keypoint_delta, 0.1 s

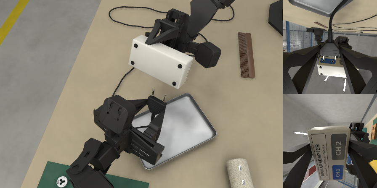R 8 406 328, -52 -42 -75, -21 91 -36, 60. L 19 476 248, 60 25 76, -80 6 60, 40. Camera 611, -1 86 51, 100 2 0

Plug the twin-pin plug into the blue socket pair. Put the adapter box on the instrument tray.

R504500496489504508493494507 L508496511503498497496499503
